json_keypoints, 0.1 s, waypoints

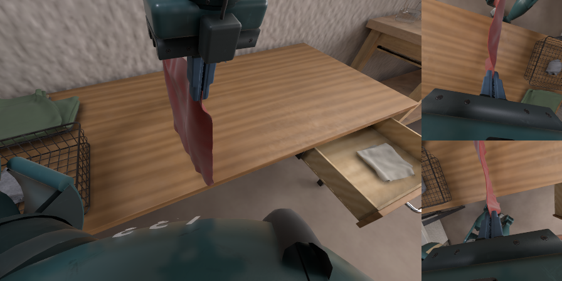R 316 123 1141, 12 17 -98, 69 -73 -4, 2. L 503 307 1136, -19 -10 -98, -69 73 6, 2. Base. Head 20 49. Camera 103 27 1294, 62 23 -75, 35 -94 0
{"right": {"points": [300.7, 102.5, 1258.1, 308.0, 131.3, 1141.3, 323.1, 115.4, 1140.4]}, "left": {"points": [525.4, 319.1, 1253.4, 495.3, 314.6, 1136.7, 510.3, 298.7, 1135.5]}, "base": [0.0, 0.0, 0.000], "head": [0.352, 0.850]}

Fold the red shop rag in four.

{"right": {"points": [300.9, 100.8, 1257.4, 308.8, 130.3, 1141.0, 322.6, 115.9, 1140.0]}, "left": {"points": [524.2, 318.2, 1254.2, 495.8, 313.7, 1137.2, 509.7, 298.8, 1136.2]}, "base": [-0.2, -0.2, 0.000], "head": [0.350, 0.849]}
